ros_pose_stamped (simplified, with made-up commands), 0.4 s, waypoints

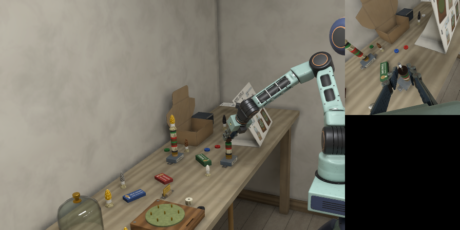R 564 -241 147, 54 -44 -72, -64 -77 0, 31. Base. Camera -139 1496 891, 48 -82 -31, -87 -49 -7
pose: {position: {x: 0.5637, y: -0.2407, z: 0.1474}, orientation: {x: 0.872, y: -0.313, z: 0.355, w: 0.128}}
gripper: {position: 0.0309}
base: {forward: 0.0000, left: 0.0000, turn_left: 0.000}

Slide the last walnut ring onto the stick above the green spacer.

pose: {position: {x: 0.5639, y: -0.2408, z: 0.1355}, orientation: {x: 0.873, y: -0.310, z: 0.355, w: 0.127}}
gripper: {position: 0.0441}
